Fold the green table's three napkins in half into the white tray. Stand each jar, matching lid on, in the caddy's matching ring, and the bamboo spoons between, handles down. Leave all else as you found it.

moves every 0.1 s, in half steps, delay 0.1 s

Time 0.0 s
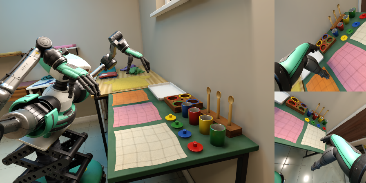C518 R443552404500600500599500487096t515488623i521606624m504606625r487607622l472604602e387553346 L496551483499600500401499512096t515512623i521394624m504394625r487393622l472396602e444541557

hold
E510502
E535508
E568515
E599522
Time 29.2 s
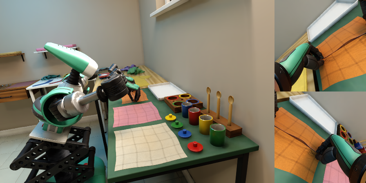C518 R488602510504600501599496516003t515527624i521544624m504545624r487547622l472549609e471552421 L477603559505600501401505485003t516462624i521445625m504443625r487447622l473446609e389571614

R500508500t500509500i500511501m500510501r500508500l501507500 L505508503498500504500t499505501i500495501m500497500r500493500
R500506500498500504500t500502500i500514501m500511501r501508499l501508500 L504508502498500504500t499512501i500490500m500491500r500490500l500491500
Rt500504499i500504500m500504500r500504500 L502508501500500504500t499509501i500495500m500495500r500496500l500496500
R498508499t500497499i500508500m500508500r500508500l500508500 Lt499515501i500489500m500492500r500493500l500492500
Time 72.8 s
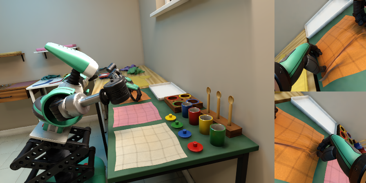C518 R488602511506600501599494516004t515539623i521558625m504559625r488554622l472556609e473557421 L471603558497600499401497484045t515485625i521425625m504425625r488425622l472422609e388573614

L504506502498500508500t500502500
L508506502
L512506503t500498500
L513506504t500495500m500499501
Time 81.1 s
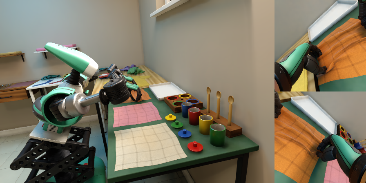C518 R487602510506600501599494516006t515538624i521558625m504559625r488554622l472556609e473557421 L477603559505600500401505484048t515488625i521425626m504424625r488425622l472422609e389575614

L496510498500500504500t499512499
L496510500t500509499
L496510500t500505500
L497512501t500503500
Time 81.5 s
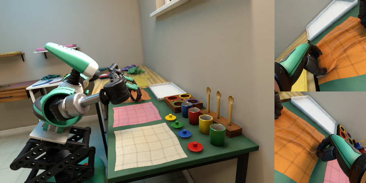C518 R487602511506600501599494516006t515538624i521558625m504559625r488554622l472556609e473557421 L476603559502600500401502484051t514491624i521425626m504424625r488425622l472422609e391575614

Lt500501500
Lt501499500
Lt501497500
Lt501496500
Lt501494500
Lt501493500
L502510501499500502500t501492500i500501499
L504508502498500508500t501490500m500501500
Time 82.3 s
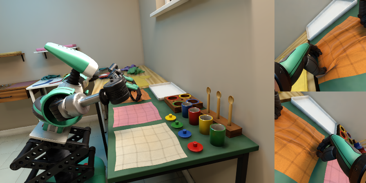C518 R487602510506600501599494516005t515538623i521558625m504559625r488554622l472556609e473557421 L476603559501600500401501484050t514489624i521424626m504424625r488425622l472422609e391575614

L504508502498500513500t502489500i500502499
L502508501497500512500
L502510501497500510500t500500501m499500501
L502512501i500501501
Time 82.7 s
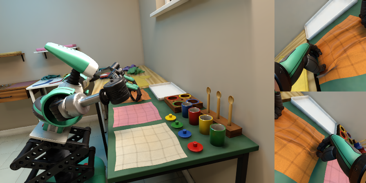C518 R487602510506600501599494516006t515538624i521558625m504559625r488554622l472556609e473557421 L477603559495600499401495484038t516478624i521425625m504426625r488425622l472422609e394575613

L502512501t499503500
L502512501m500498501
L502514501
Li500498501m500497501
L500514500499500502500m500496501
L497514501502500496500i500497501m500495501
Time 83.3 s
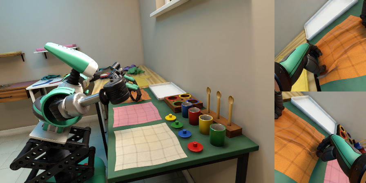C518 R487602510506600501599494516005t515538623i521558625m504559625r488554622l472556609e473557421 L477603559495600499401495484039t515481624i521427625m504427625r488425622l472422609e395575613

L496514500504500493500i500496501
L496514500503500490500m500495501
L497514501501500494500i500495501
Li500498500m500499501
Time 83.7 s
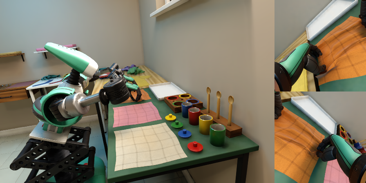C518 R487602510506600501599494516005t515538623i521558625m504559625r488554622l472556609e473557421 L477603559502600500401502484042t515481624i521425626m504424626r488425622l472422609e391575614

L500512500t500501501i500501500m500502500
Li500502499
Lm500503499
hold
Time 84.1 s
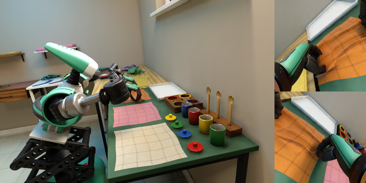C518 R487602510506600501599494516005t515538624i521558625m504559625r488554622l472556609e473557421 L477603559502600500401502484041t515481624i521425626m504424626r488425622l472422609e391575614

hold
Lt501502501
hold
hold
Lt501503501
L502512501501500503500
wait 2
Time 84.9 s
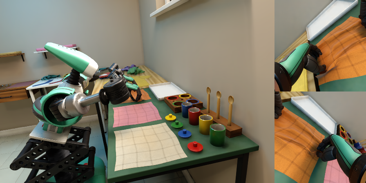C518 R487602510506600501599494516006t515538624i521558625m504559625r488554622l472556609e473557421 L477603559501600500401501484041t515481625i521425625m504425625r488425622l472422609e392575613

hold
L502514501500502500500t501503500
L504512502
L505512503500500500500
L505512503t500496500i500504500m500505500r500505500l500504500
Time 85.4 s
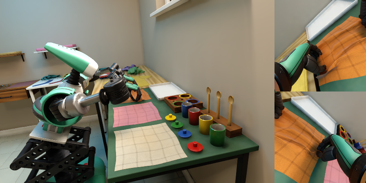C518 R487602510506600501599494516006t515538624i521558625m504559625r488554622l472556609e473557421 L477603559500600500401500485042t515483624i521425625m504425625r488425622l472422609e392575613

L505512503
L506512501t500488500i500509500m500505500r500505500l500509500
L508512502t500499500i500504500m500505500r500506500l500504500
Li500504500m500505500r500505500l500505500
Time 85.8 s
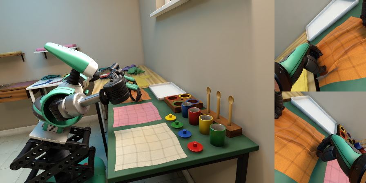C518 R487602510506600501599494516006t515538624i521558625m504559625r488554622l472556609e473557421 L478603559500600500401500484039t515485625i521431625m504430625r488430622l472429609e393575613

Lt501489498i500503499m500501499r500506500l500505500
Lt502471494i500511497m500504498
Lt504457487i499517494m500507497
Lt505453483i499517494m500509497
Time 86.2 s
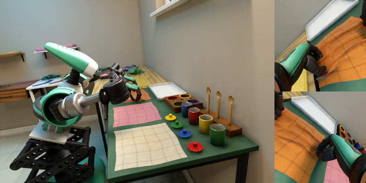C518 R487602510506600501599494516006t515538624i521558625m504559625r488554622l472556609e473557421 L478603559500600500401500484026t515478624i521439623m504435624r488436622l472434609e394575613

Lt504469486i499514495m500509497r500504500l500504500
Lt502483492i500512496m500506499r500505500l500505500
Lt502486495i500511497m500504500r500506500l500506500
L501506503t501491497i501510498m500503501r500505500l500504500
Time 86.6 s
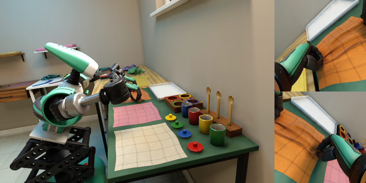C518 R487602510506600501599494516006t515537624i521558625m504559625r488554622l472556609e473557421 L479604560501600500401501484000t516457619i520443622m504442622r488440622l472438610e393576613

Lt500496500i500507500r500504500l500504500
Lt500500501i500505500m500502501r500503500l500504500
Lt499502502i500503500r500503500
Lt499503502r500503500l500503500
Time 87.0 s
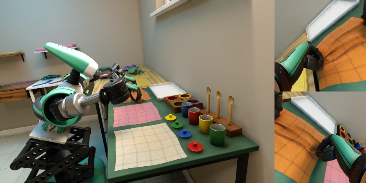C518 R487602510506600501599494516006t515537624i521558625m504559625r488554622l472556609e473557421 L479604560502600500401502484000t516459621i521445624m504444624r488445622l472443610e393575613

Rr500501500 Lt499504502i500501501m500500501
R500504500t500498501i500501501m500501500r500503500l500503500 Lr500502500l500502500
Rt500497501i500502501r500506500l500506500 Lt500503501
Rt500498501i500501500m500499500r500504500l500504500 Lr500502500l500502500
R502506501t500503501i500494500m500495500r500495500l501495500 Lt500502501m500501500
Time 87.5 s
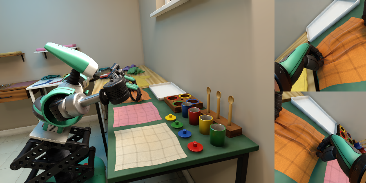C518 R487602510506600501599494516007t515537624i521559626m504560625r488556622l472559609e473557421 L479603560502600500401502484003t515463623i521446625m504444625r488448622l472446610e393575613

Rr500495500l501495500
Rt500504500i500494500m500495500r500494500l501495500
Rt500507500i500493499m500494500r500494500l500495500 Li500501500r500501500l500501500
R502506501t500505500i500493499m500494500l500495500
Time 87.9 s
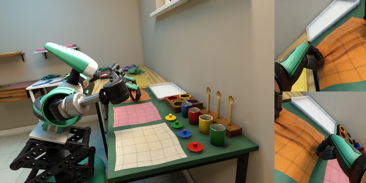C518 R487602511506600501599494516001t515539625i521554626m504555626r487553622l473555609e473557421 L479603560502600500401502484003t515463623i521446625m504445625r488450622l472448610e393575613

Rt500502499m500494499r500495499l500495500
R502506501t500506498i500496499m500497498
Rt502523491i499489495m501493496l500498500
Rt504538482i498482491m501489494
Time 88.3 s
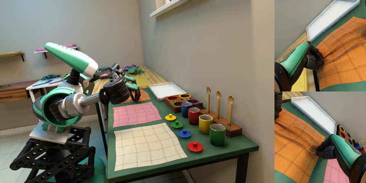C518 R488602511506600501599494516000t515537626i521550626m504552626r487547621l472550609e473557421 L479603560502600500401502484003t515463624i521446625m504445625r488451622l472449610e393575613

Rt506546474i497476488m501486493 Ll500501500
hold
Rm502487493
hold
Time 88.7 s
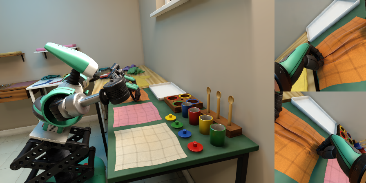C518 R487602511506600501599494516000t514543625i521551626m502551625r487547621l472549609e473557421 L479603560502600500401502484003t515463624i521446625m504445625r488451622l472449610e393575613

hold
R503506499
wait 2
Lt499500500i500502500m500501500
Lt500495499i500505499m500502500
Lt501488496i500508497m500504499r500501500
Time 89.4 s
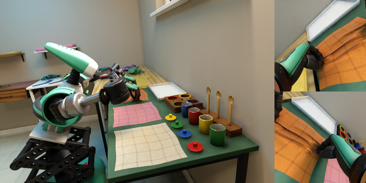C518 R487602511506600501599494516000t515543625i521551626m503551626r487547621l472549609e473557421 L479603560502600500401502484002t515463624i521446625m504445625r488451622l472449610e393575613

Lt502485495i499510496m501505498
Lr500502500l500501500
hold
Lm500505498
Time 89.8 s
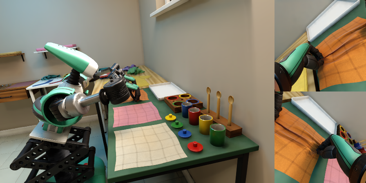C518 R487602511506600502599494516000t515543625i521551626m503551626r487547621l472549609e473557421 L479603560502600500401502484000t515461623i521447625m505446625r488452622l472450610e393575613

hold
hold
Lt501486495
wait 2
R503502499 L497508501
R501498498 L497504501i500511496
R501492498 L498500499
R500488500 L498494499
R500486500t506541476 L498488499l500501500
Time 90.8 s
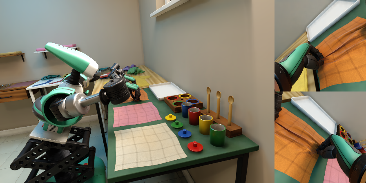C518 R487602511506600501599494516000t515544624i521551626m504551626r487547621l472549609e473557421 L479603560501600500401501484000t516461623i522447625m504446625r488452622l472450610e393575613

R500484500 L500484500
R500482500 L500482500
R500482500i497475487 L500480500m500506498
R500480500 L500480500
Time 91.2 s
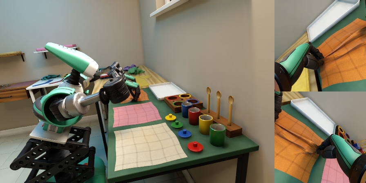C518 R487598511506600501599494516000t515544624i521551626m504552626r487547621l472549609e472555421 L479600560501600500401501484000t516461624i522447625m504446625r488452622l472451610e394575613

R500480500 L500480500
R500488500 L498488499t501485494
hold
hold
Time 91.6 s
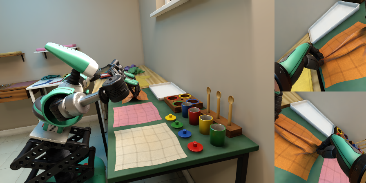C518 R488594511506600501599494516000t515545624i522552626m504552626r487547621l472549609e472554421 L479596560501600500401501484000t516462624i522448625m503447626r488452622l472451610e395574613

hold
R500494500 L500494500
R500486500 L500486500
R501474498499500502500 L502472501
R503464499498500504500 L504460500
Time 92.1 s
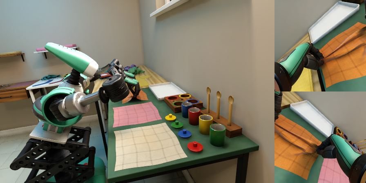C518 R488593511506600501599494516000t515545624i522552626m504552626r487547621l472549609e472554421 L479595560501600500401501484000t516462624i522448625m503447626r488452622l472451610e396574613

R507454499497500505500e493478501 L509452500499500502500
R510452498499500506500 L511452501
R514454498500502504500 L513452500
R517462497498502504500 L516460499
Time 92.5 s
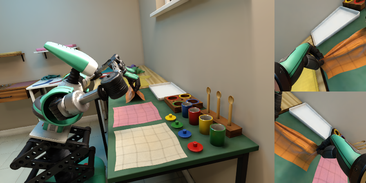C518 R489584510502600501599498516000t515545624i522552626m504552626r487547621l472549609e470550422 L481586560500600500401500484000t516462624i522448625m503447626r488452622l472451610e400570611

R524462496 L525460499
R528462493 L530464497
R536464491 L537466493
R540468491 L542468492
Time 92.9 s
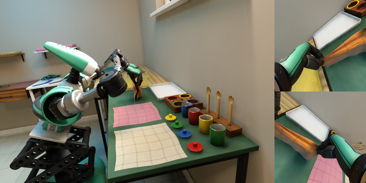C518 R494576509500600500599500515000t515545624i522552626m504552626r487547621l472549609e470548422 L486578559500600500401500484000t516462624i522448625m503447626r488452622l472451610e407568609

R543476490 L543476490
R540482491 L540482491
R530486493 L529488494
R518492495 L518492495
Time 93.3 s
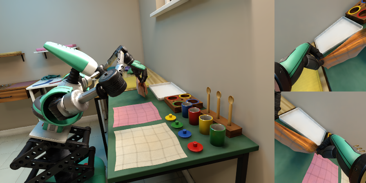C518 R502571506500600500599500515000t515545624i522552626m504552626r487547621l472549609e470547421 L495572557500600500401499484000t516462624i522448625m503447626r488452622l472451610e416566604

R507496499 L508496497
hold
hold
hold
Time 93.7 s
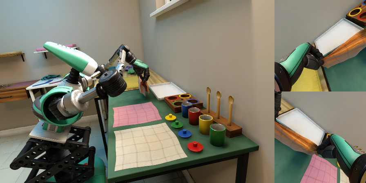C518 R505570506500600500599500515000t515545624i522552626m504552626r487547621l472549609e470547421 L497571556500600500401500484000t516462624i522448625m503447626r488452622l472451610e418565603

hold
hold
hold
hold
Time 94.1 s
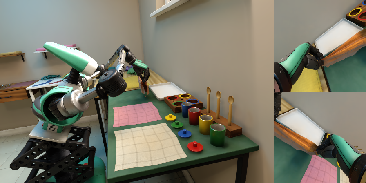C518 R504570506500600500599500515000t515545624i522552626m504552626r487547621l472549609e470547421 L497571556500600500401500484000t516462624i522448625m503447626r488452622l472451610e418565603

R504500500 L502500501
R508502502 L507502504
R516504503e498498499 L515504505
R522508506 L522508506e508500497
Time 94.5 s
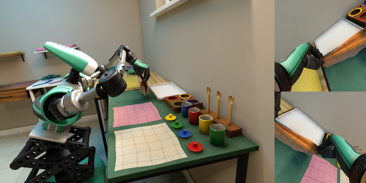C518 R505570506500600500599500515000t515545624i522552626m504552626r487547621l472549609e470548421 L498572556500600500401500484000t516462624i522448625m503447626r488452622l472451610e418565603

R528510507 L528510507
R530508508 L531506510500500500500
R531512509 L531512510
R534512508 L533514510
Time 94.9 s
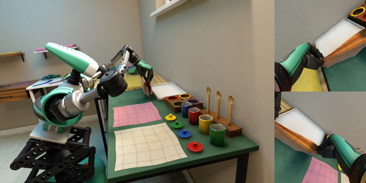C518 R511572507500600500599500515000t515545624i522552626m504552626r487547621l472549609e470548423 L504573558499600500401499484000t516462624i522448625m503447626r488452622l472451610e421565601

R534514508 L534516508
R531514509 L531514509
R530514508 L530514508
R530512506 L530514508
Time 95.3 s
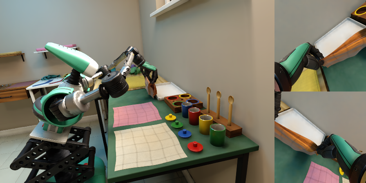C518 R518575508500600499599500515000t515545624i522552626m504552626r487547621l472549609e471550426 L511577559499600500401499484000t516462624i522448625m503447626r488452622l472451610e424566599

R532514507 L530514506
R532516507 L532516507
R530518506e502506510 L532518507
R530516508e501504512 L530518506
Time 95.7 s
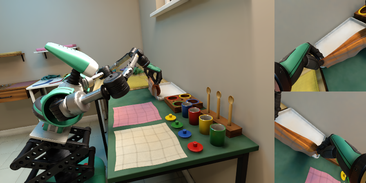C518 R525578509500600499599500515000t515545624i522552626m504552626r487547621l472549609e472552428 L517580560499600500401499484000t516462624i522448625m503447626r488452622l472451610e427568597

R530516508e501506512 L530516508
R530518508502500501500 L530516508
R530518506 L530518508
R530518506 L529520505
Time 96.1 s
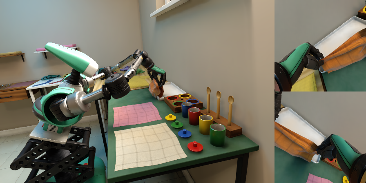C518 R532582511500600500599500515000t515545624i522552626m504552626r487547621l472549609e473554431 L524584561499600500401499484000t516462624i522448625m503447626r488452622l472451610e431569594

R528518507 L529520505e512500488
R528518507 L528518507
R528518507501500498500 L528518507
R528520507 L528522507
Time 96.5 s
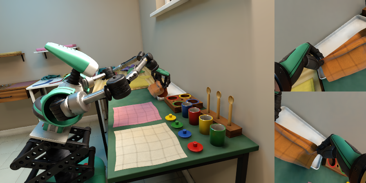C518 R538586512499600500599501515000t515545624i522552626m504552626r487547621l472549609e473556435 L531588562499600500401499484000t516462624i522448625m503447626r488452622l472451610e433569591

R530522506 L530522506
R529522505 L528520507
R528520507 L526520506
R526522506 L526522506
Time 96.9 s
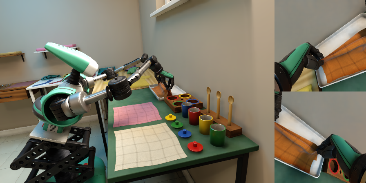C518 R544591513500600500599500516000t515545624i522552626m504552626r487547621l472549609e474559438 L537593563499600500401499484000t516462624i522448625m503447626r488452622l472451610e437570587

R526524506 L526524506
R526524506 L524524505
R522520506 L522522504
R518518504 L518518504
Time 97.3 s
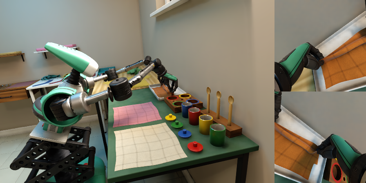C518 R550596513500600500599500516000t515545624i522552626m504552626r487547621l472549609e474562443 L543598564499600500401499484000t516462624i522448625m503447626r488452622l472451610e440572584

R512512503 L513512502
R508508502 L506508501
L503504499
hold
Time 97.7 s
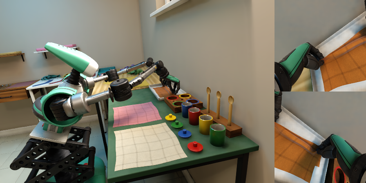C518 R553599514500600500599500516000t515545624i522552626m504552626r487547621l472549609e474563446 L546601565499600500401499484000t516462624i522448625m503447626r488452622l472451610e441573581

hold
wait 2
R501498498
R503498499 L500498500
R504496500 L502496501
